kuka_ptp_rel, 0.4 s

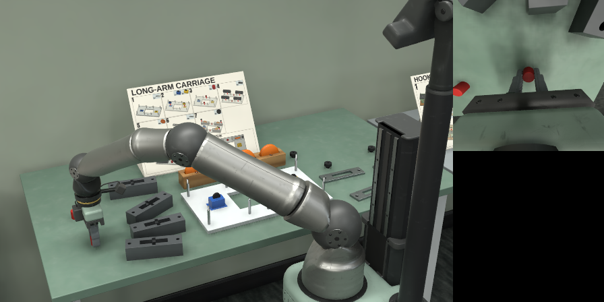R joints 30 56 -25 68 24 61 -57, 517 -451 16, 0 0 -100, 0 100 0, 23. Torso joints 465. Base. Camera 704 950 959, -35 -82 -45, -92 40 -3

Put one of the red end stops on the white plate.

PTP_REL {A1 -0.02, A2 -8.42, A3 -1.11, A4 6.25, A5 -2.23, A6 2.08, A7 -1.74}
GRIP(0.0)
